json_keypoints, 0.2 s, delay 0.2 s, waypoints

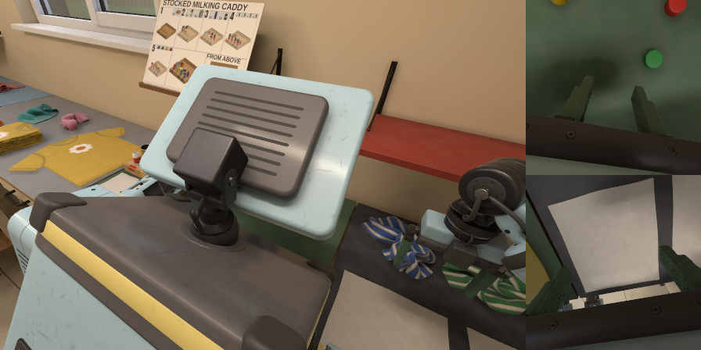R 373 -327 204, 0 0 -100, 0 -100 0, 110. L 571 49 88, 35 -14 -93, -36 -93 0, 49. Base. Camera -35 -173 607, 72 39 -57, 50 -86 5
{"right": {"points": [372.9, -327.3, 323.7, 372.9, -262.4, 203.7, 372.9, -392.4, 203.8]}, "left": {"points": [529.0, 65.0, 199.4, 558.5, 16.3, 88.3, 583.2, 80.7, 88.0]}, "base": [0.0, 0.0, 0.000]}

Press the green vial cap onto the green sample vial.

{"right": {"points": [372.9, -327.5, 324.0, 373.0, -262.4, 204.1, 373.0, -392.4, 204.0]}, "left": {"points": [547.0, 4.5, 172.3, 575.9, -45.4, 61.6, 602.1, 18.4, 61.2]}, "base": [-0.4, 0.1, 0.000]}
